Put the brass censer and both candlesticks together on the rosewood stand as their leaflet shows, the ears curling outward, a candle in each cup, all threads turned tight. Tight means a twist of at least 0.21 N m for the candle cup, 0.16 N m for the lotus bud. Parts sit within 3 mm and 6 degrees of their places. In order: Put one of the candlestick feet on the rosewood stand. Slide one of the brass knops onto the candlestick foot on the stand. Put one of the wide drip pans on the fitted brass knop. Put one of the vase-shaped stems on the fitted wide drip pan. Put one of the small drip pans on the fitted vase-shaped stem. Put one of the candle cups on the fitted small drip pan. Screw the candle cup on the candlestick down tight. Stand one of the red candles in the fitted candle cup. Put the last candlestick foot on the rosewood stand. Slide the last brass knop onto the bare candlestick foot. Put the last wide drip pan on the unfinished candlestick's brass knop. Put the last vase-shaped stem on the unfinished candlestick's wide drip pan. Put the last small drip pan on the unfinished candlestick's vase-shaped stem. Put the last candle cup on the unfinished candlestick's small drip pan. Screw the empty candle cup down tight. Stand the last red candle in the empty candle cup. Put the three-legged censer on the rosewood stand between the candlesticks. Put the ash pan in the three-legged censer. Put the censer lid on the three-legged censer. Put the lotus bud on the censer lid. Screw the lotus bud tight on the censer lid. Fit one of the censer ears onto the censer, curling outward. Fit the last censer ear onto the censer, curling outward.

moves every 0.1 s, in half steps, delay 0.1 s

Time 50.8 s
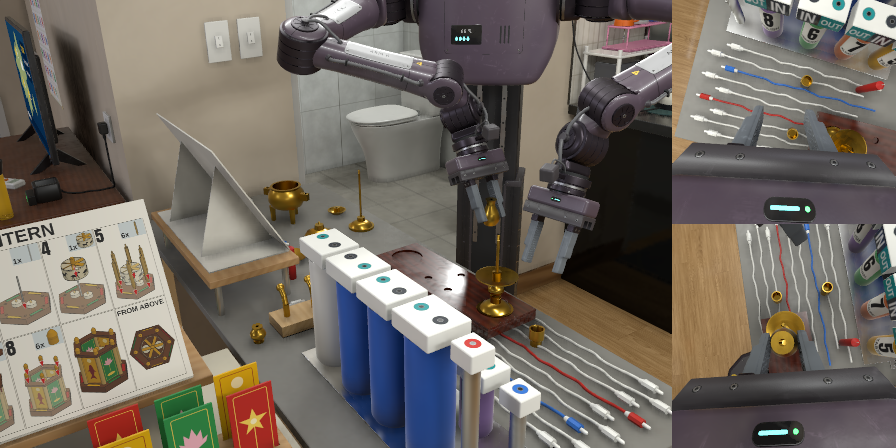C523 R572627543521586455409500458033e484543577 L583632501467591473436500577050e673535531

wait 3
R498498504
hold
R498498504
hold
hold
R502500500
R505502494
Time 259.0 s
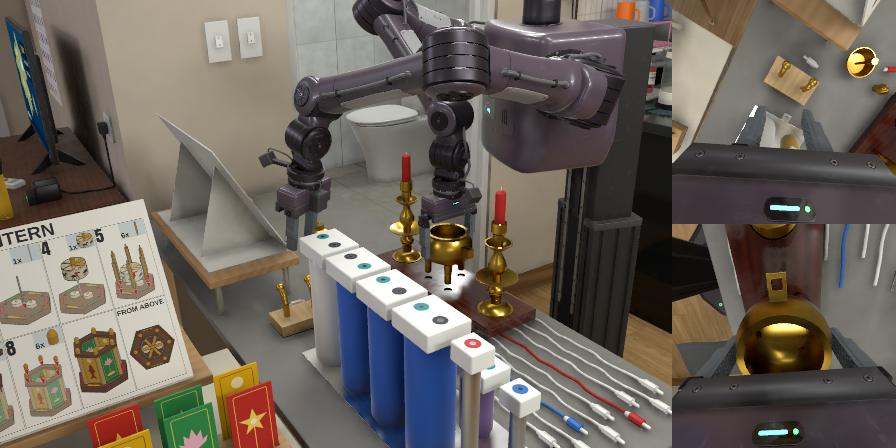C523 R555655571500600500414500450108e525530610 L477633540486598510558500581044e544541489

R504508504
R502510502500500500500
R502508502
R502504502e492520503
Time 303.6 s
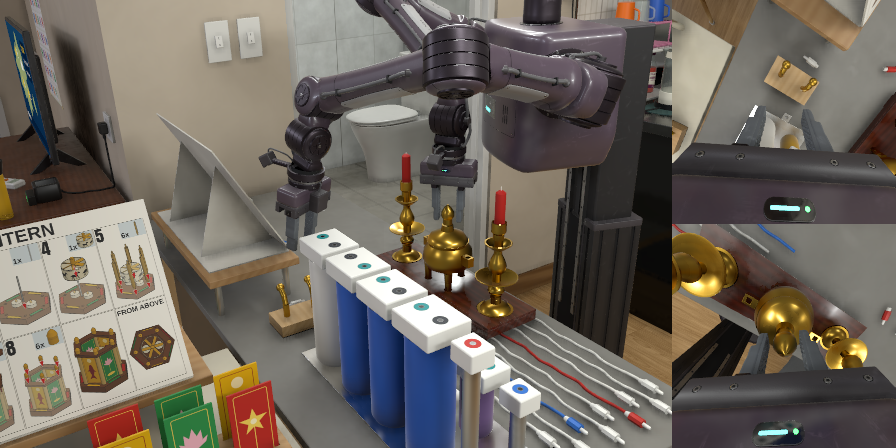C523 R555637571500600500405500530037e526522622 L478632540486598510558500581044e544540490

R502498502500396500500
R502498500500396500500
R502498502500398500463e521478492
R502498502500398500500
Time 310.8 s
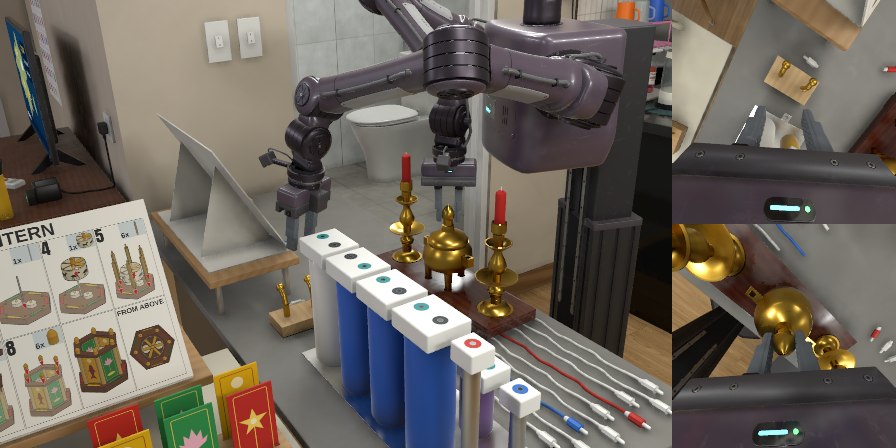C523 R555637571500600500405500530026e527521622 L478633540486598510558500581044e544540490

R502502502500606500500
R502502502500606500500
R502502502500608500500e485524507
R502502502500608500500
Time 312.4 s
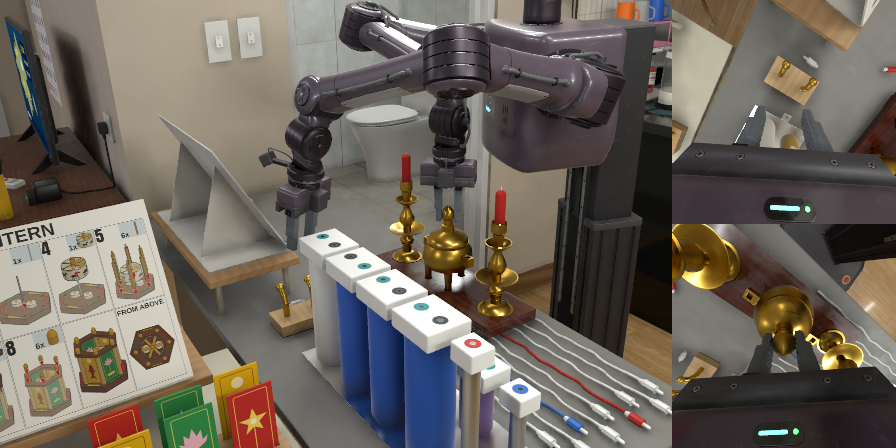C523 R555638571500600500592500461026e516541627 L478632540486598510558500581044e544540490

R502502502
R502500502500502500500
hold
R502498502
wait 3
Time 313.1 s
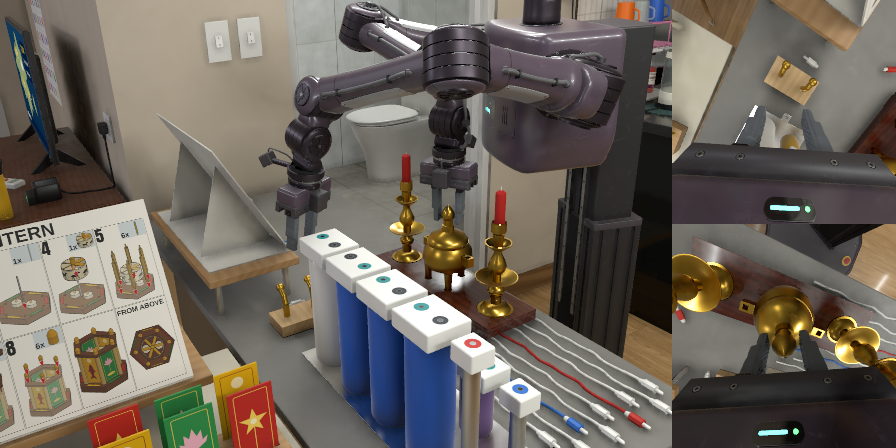C523 R555638571500600500583500445037e517542627 L478632540486598510558500581044e544540490

R502498502500456500500e504488500 L518496505504510504494
R502498502500412500500 L539492507509522509500
R504498500500396500500 L561486509515532517500
R504498500500394500500e508476499 L577482514520542520500
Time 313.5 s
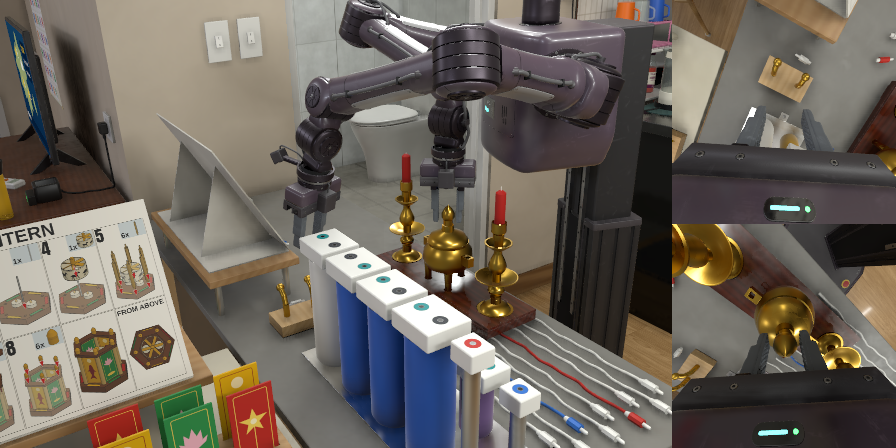C523 R555638571500600500599500484037e517539626 L483632541482597516567500574039e547540485

R502498500498396500500 L587482515524548518494
R500498502498396502500 L592486517527550516500
R500500502500394502500e510476495 L594492519531552516494
R500500502500394500500 L594496519531552512500
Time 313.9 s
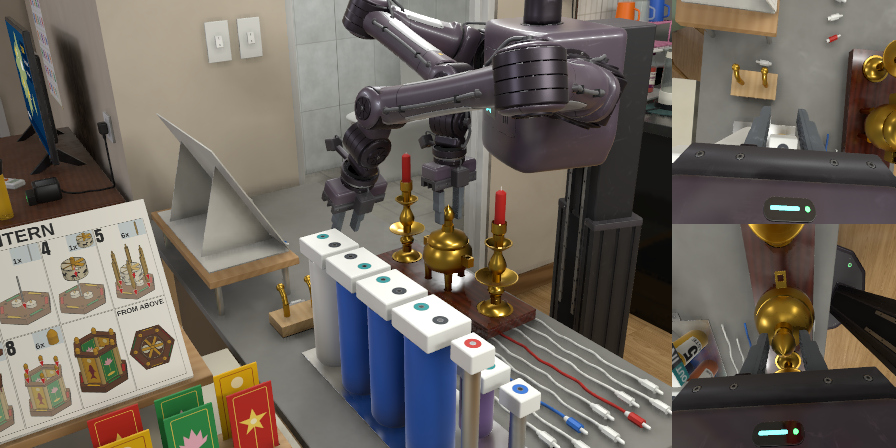C523 R555638571500600500580500560037e519535626 L502628544479589541589500545026e564543466

R500498502500396500500 L596500516531552508494e567532459
R502498504500396500494 L598504518533552505500e558530469
R502500504500394500500 L600508518534550503494
R500500502500402500500e513476493 L599510514534550499500e533538483
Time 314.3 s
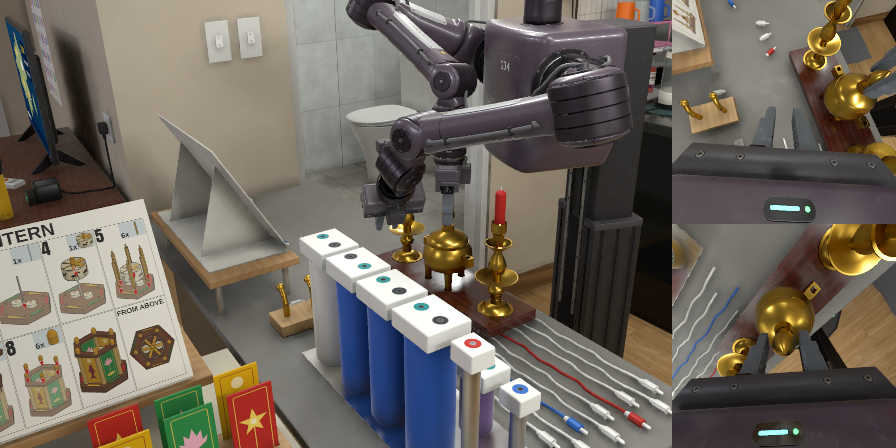C523 R555638571500600500512500599037e522530624 L523629548495574567600500508014e581551456

R500498502500440500500 L595512512532550495495
R502498502500480500494 L589514509528546494500
L569512509522536494497
R502500502500500500494 L549510508514524495500
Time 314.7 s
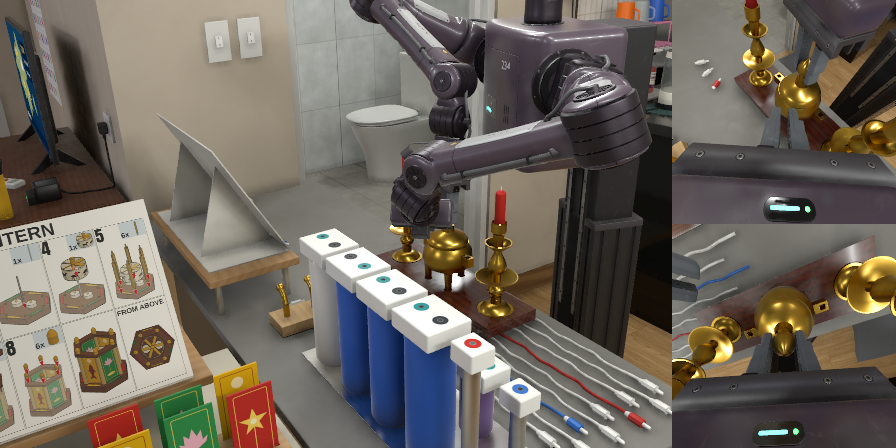C523 R555638571500600500475500597027e523526623 L543631550522557579596500473002e585557453

L529512516508512497500
L520518524502504498500
L515522533
L515524537
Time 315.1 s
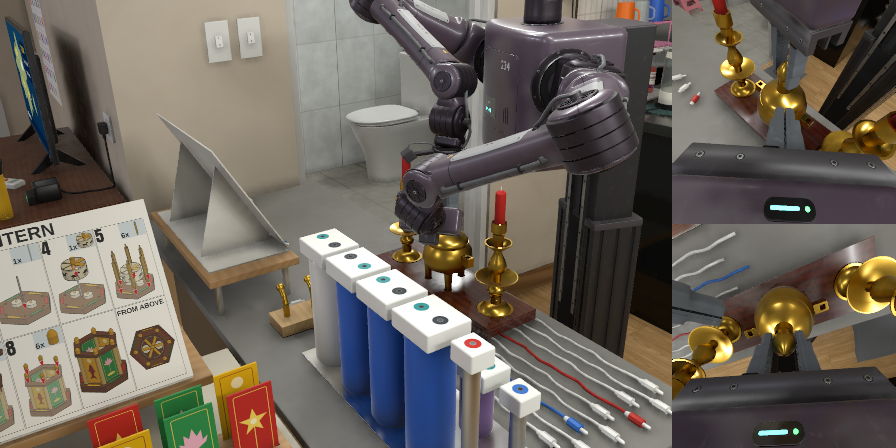C523 R555638571500600500475500597027e524526623 L549635554530553579594500465001e582559455

L515526537
L515526537
L513522533
L510516525
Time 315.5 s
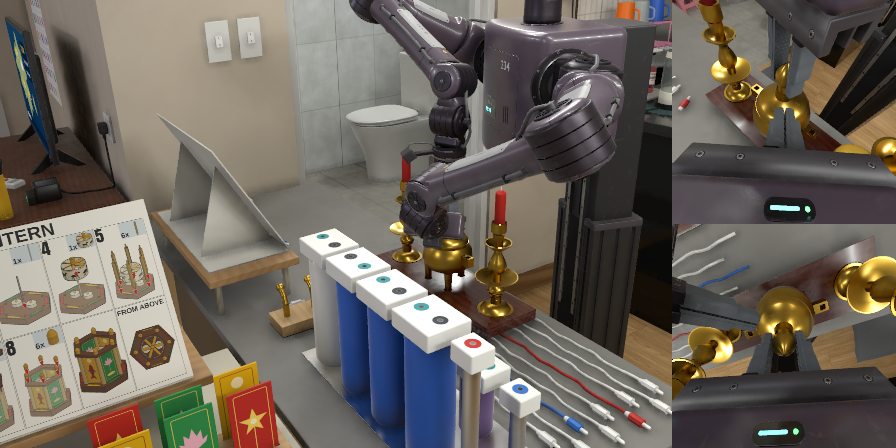C523 R555638571500600500475500597027e524526623 L552641562530553579594499465001e576562457

L507508515
hold
hold
hold
hold
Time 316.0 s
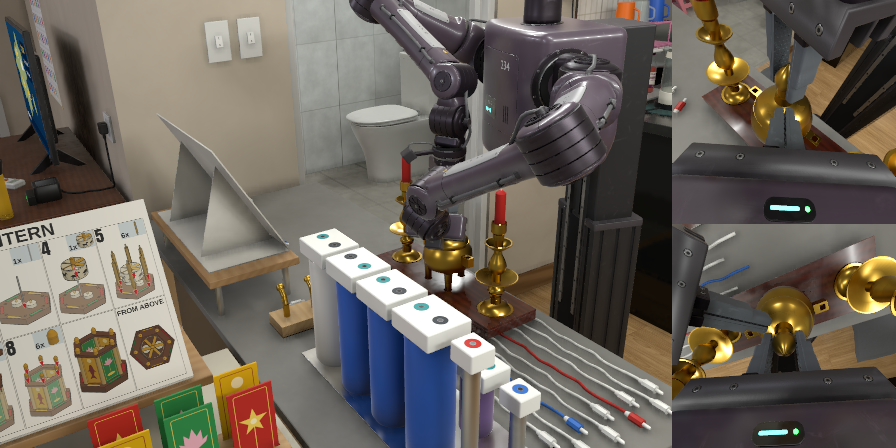C523 R555638571500600500475500597027e524526623 L553643564530553579594500465001e573563458

hold
L500498504
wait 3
L502500502
L502504502
L502508502
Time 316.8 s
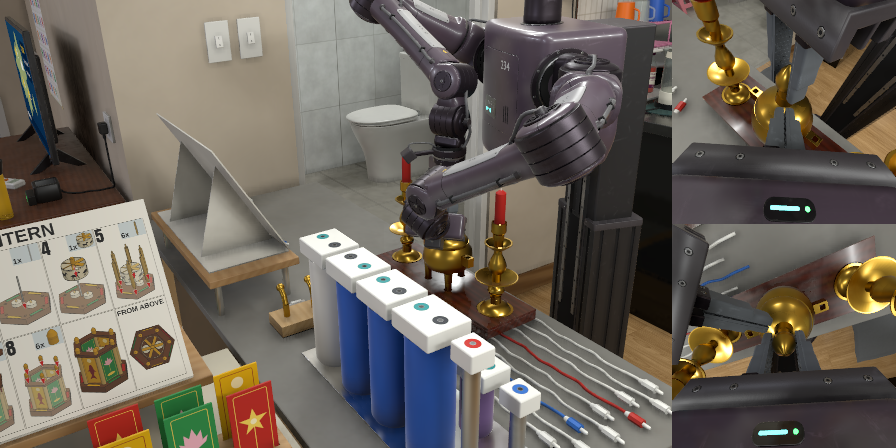C523 R555638571500600500475500597027e524526623 L552643564530553579594500465001e573563458

L502508502
L502510502
hold
hold
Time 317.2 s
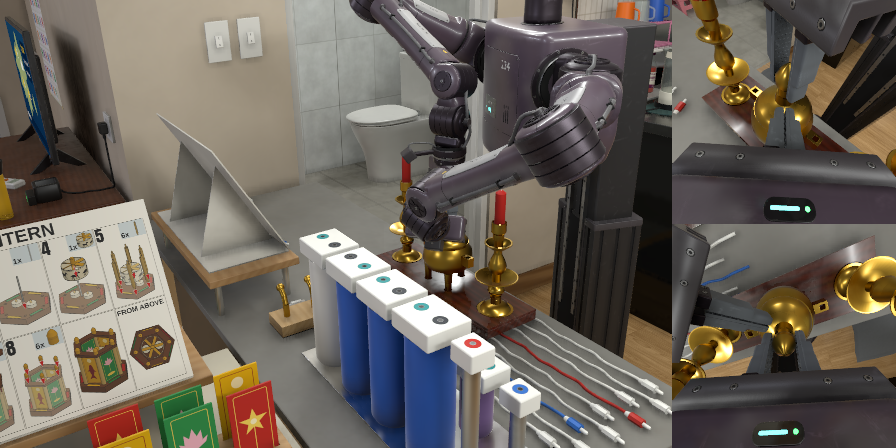C523 R555638571500600500475500597027e523526623 L552643564530552580594500465001e573564458

hold
R500500504498544500500 L502508502
R500500504498588500500
R500502504500604500500e489524507
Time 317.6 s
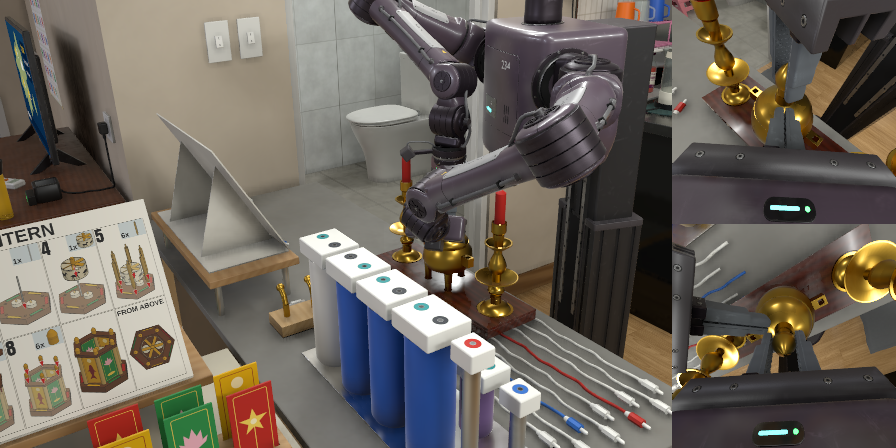C523 R555638571500600500498500600027e523527624 L552643564530552580594500465001e573564458

R500502504500606500500
R500502504500606500500
R500502504500606500500e488524503
R500502502500606500500
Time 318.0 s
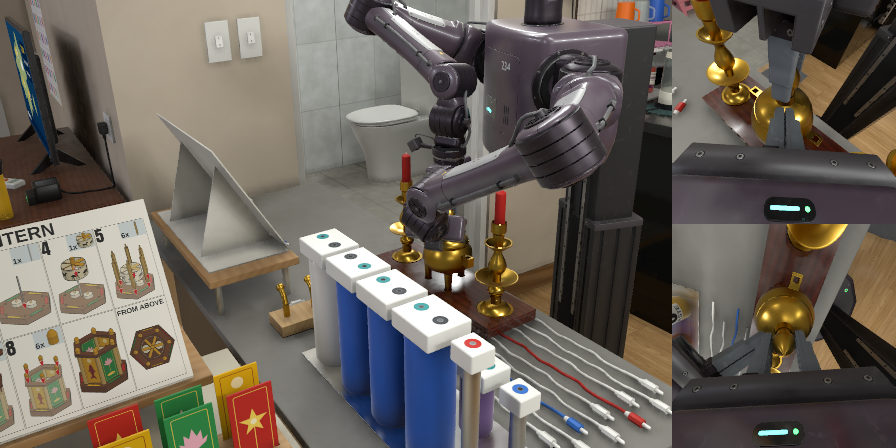C523 R555638571500600500570500572027e520533625 L552643564530552580594500465001e573564458

R500500502500608500500
R498500500500608502500e492522503 L508508501
R498500500500608502500
R498500498500608500500
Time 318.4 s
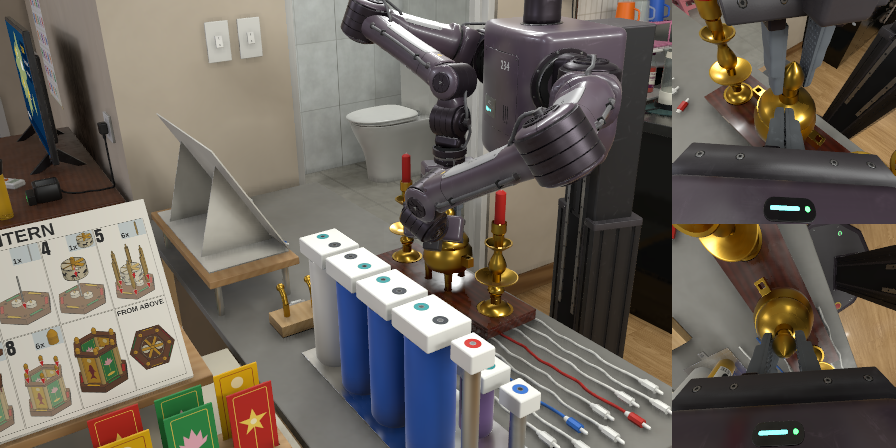C523 R555638571500600500600500500027e518537626 L552643564529552580594501465000e573564458

R496500500500600500500e493516509
R496500500498564502500 L508508501498502498497
R496500502500524502500 L508510501
R496500502500506500500
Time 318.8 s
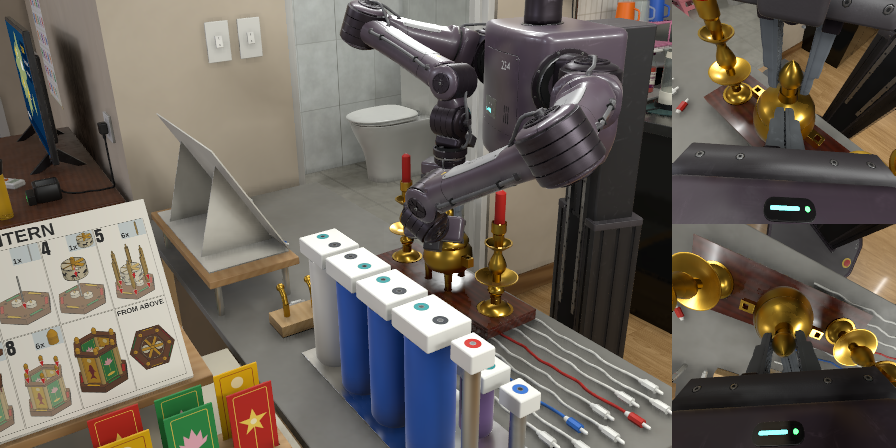C523 R556638571500600500584500446027e517541626 L552643564530552580594501465000e573564458

hold
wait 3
R498498502500500502490 L504506502
L502504502496500500540
L500504496498500500540
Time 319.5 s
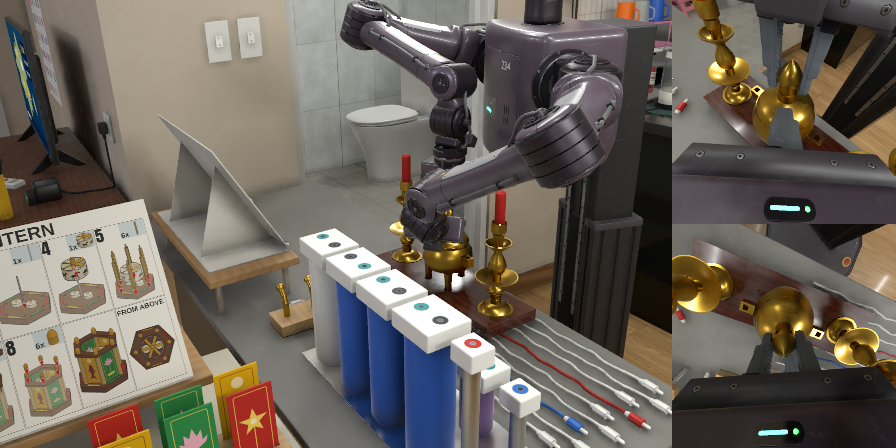C523 R555638571500600501583500445027e517541626 L552643564530552580593500465000e573564458

R498498502500500500516 L497504488498500500540
L492500475498500500540
L489494461498500500540
L486480453500500500529
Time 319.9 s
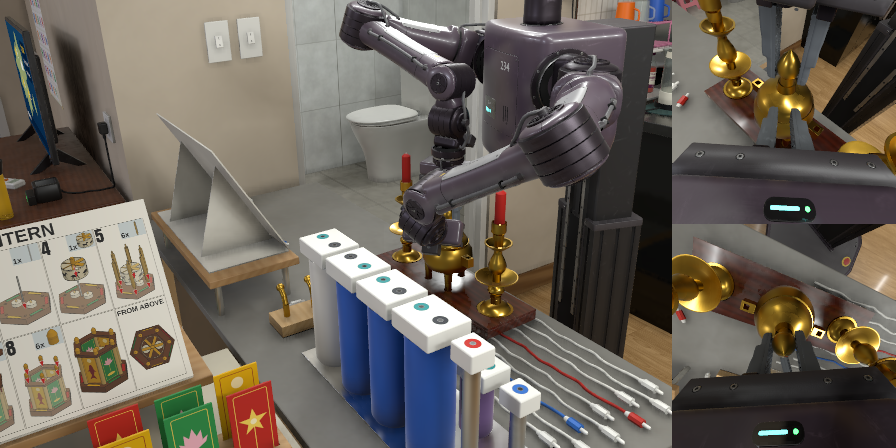C523 R555638571501600501583500445031e517541627 L550644560530553579593500465022e574563457

R502498502 L486464455
L489454469
L497456484
L500472496
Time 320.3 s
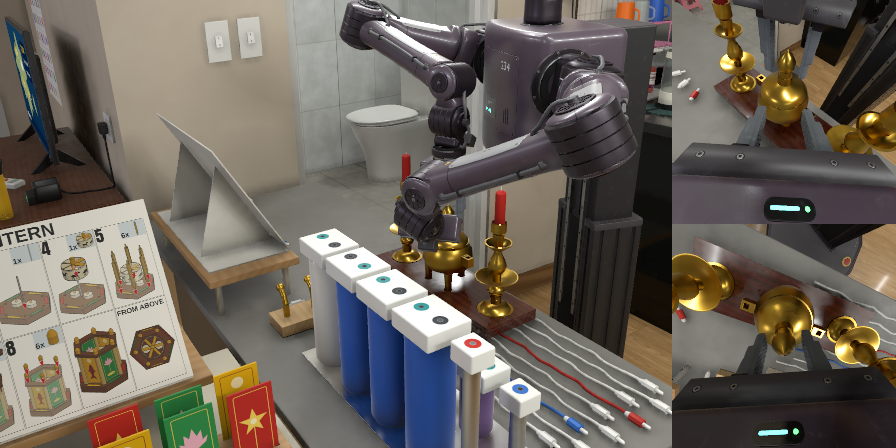C523 R555638571500600501583500445043e517541627 L548636551530553579594500465044e581560455

hold
hold
hold
R502500502498464502500 L502496502500500500494
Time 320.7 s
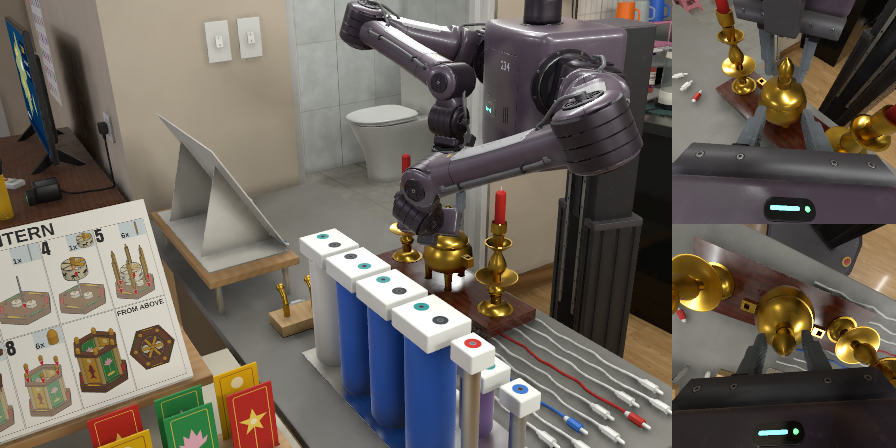C523 R555638571500600501583500445043e517541627 L547634551530553579594500465044e583559454

R502500502498426502494 L502494504
R502498502500414500500 L507502513
R502498502500420500500e506482500 L510514525
R502500502500450500500 L513522533498500500494
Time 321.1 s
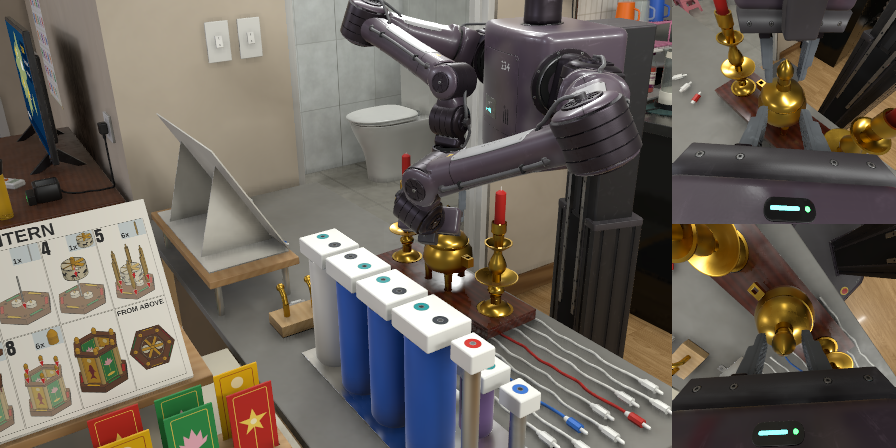C523 R555638571500600500600500493038e517539626 L548634552530553579594500465038e583559454

R502500502500482500494 L515524537
L515524539500500502494
R500498502498502500494 L515524537
L515522533500498500494e473506510
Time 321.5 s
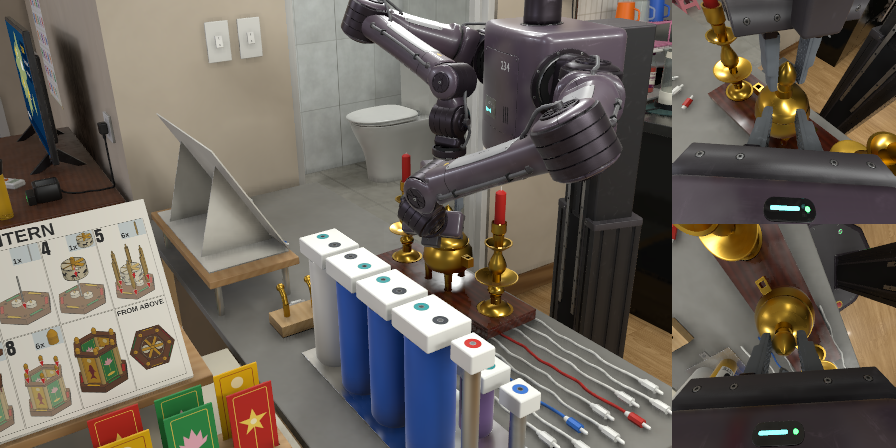C523 R555638571500600500600500508028e518537626 L551640560530553579593500464028e577562456

R502498504500500500494 L512518527e477504510
L507510515500500500494e487506507
hold
L500498502500500502495
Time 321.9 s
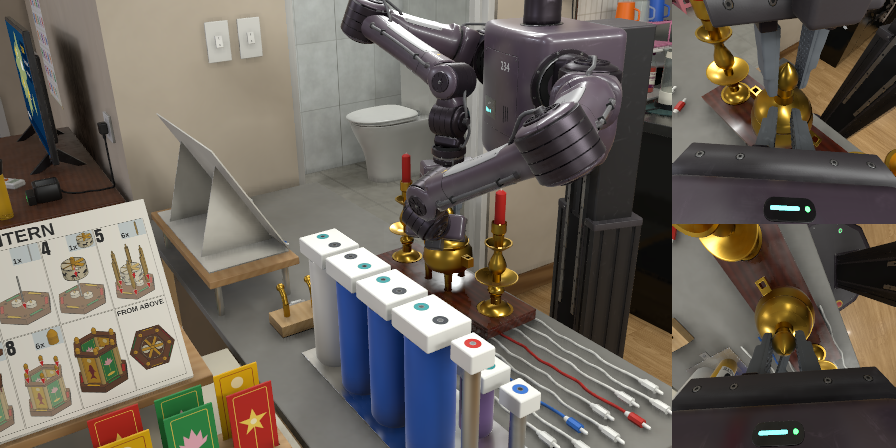C523 R555638571500600500600500508027e518537627 L553643564530553579594500465016e573563458

hold
L502498502500500500497
hold
L502500502500500500497
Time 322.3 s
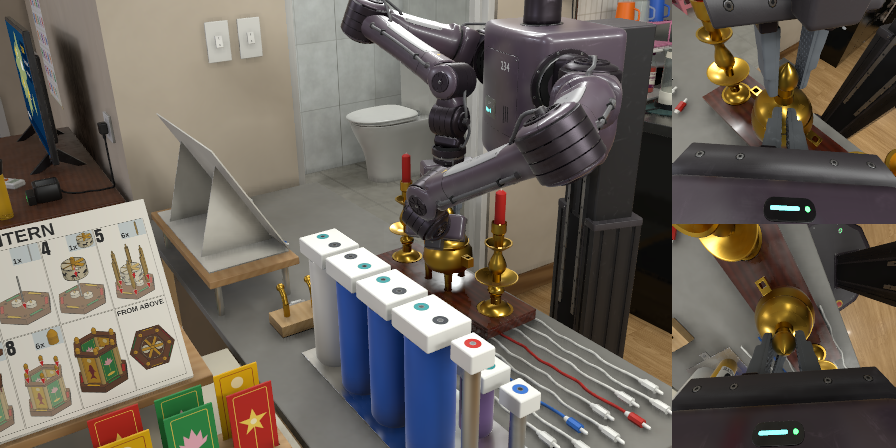C523 R555638571500600500600500508027e518537627 L552643564530553579594500465005e573563458

hold
hold
hold
L502502502
L502506502
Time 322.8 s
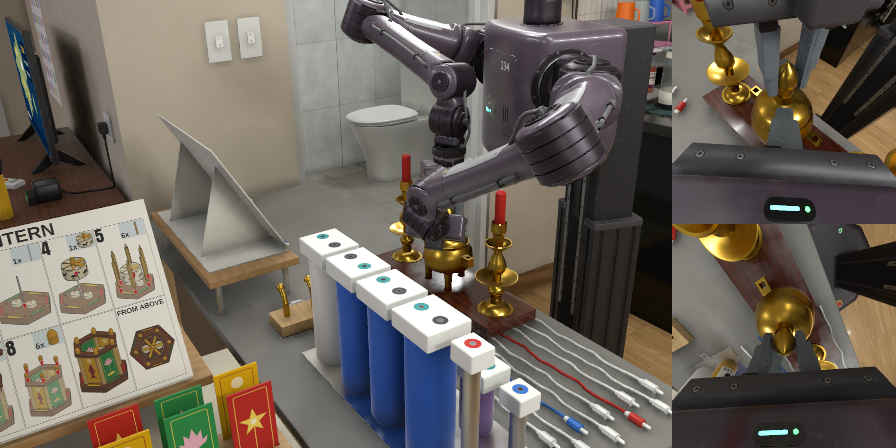C523 R555638571500600500600500508027e518537627 L552643564530553579594500465000e573563458

L502508502
L502508502
hold
hold
hold
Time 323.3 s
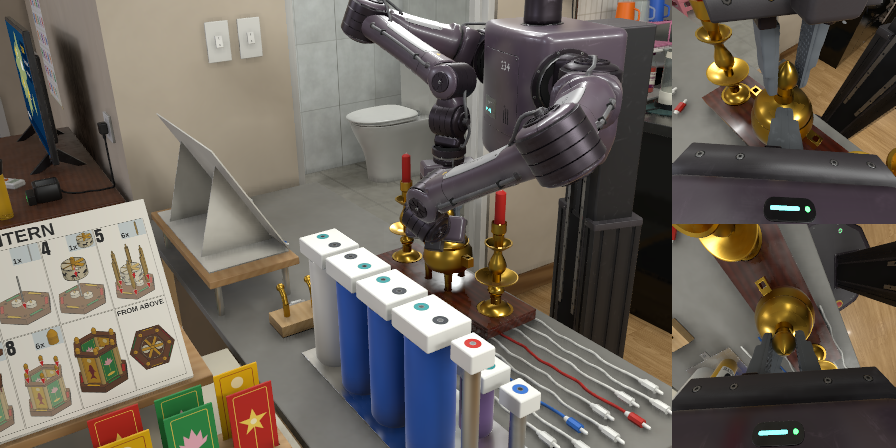C523 R555638571500600500600500508027e518537627 L553643564530552580593501464000e573564458

R502498502500526500500
R502498502500550500500 L502510502
R500498502500558500500
R498500502500554500500 L504508502
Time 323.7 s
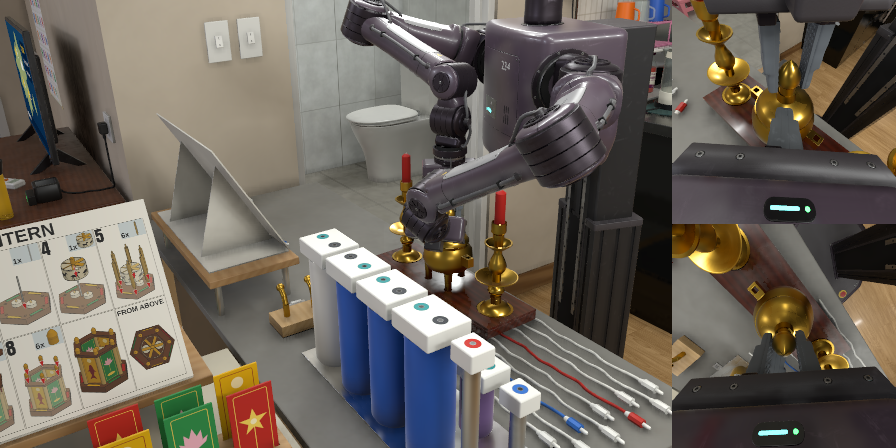C523 R556638571500600500599500485027e517539627 L552643564530552580594501465000e573564458

R498500502500536502500
Re500496500
hold
hold
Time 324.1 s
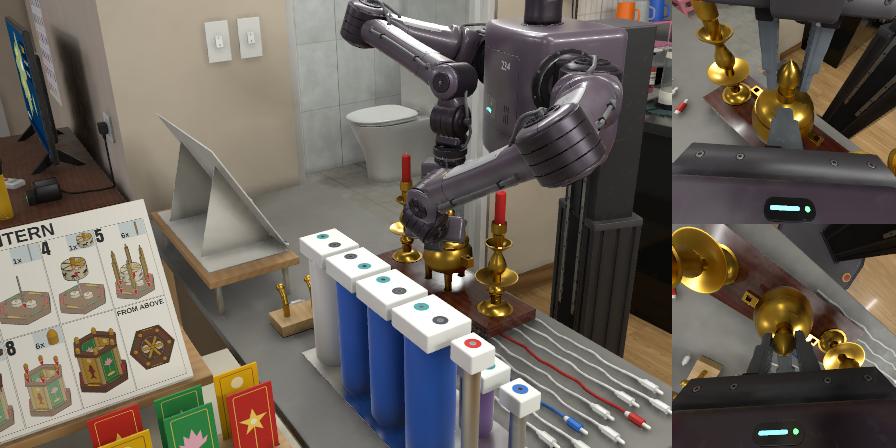C523 R556638571500600500594500466027e517540627 L552643564530552580594501465000e573564458

R498500502500502500504
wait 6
R498498502500502500490 L502506502496500498500
L502502502496500498540
L500502496498500498540
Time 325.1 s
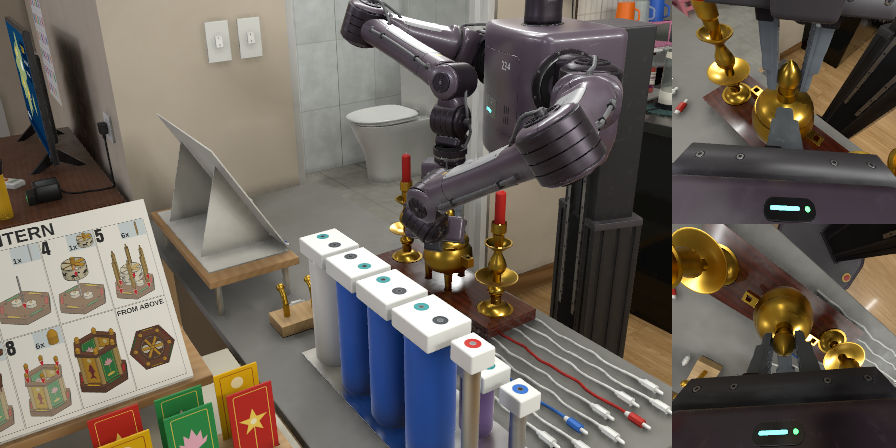C523 R556638571500600500594500466026e517540627 L552643564530552580594500465000e573564458

R498498502500502502517 L497502488498500500540
L492500473498500500540
L487496461498500500540
L484480455500500500535
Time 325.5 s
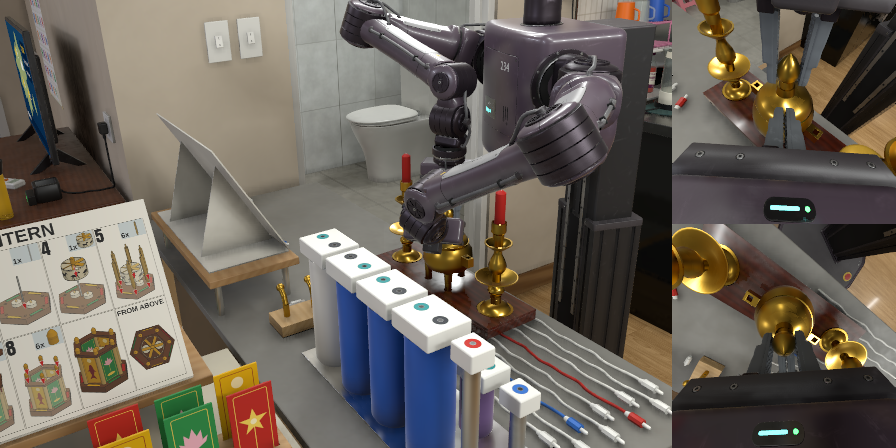C523 R555638571500600500593500465027e517540626 L551644561530553579594499465009e574563457

L484462455
L489454469
L495456484
L500474496
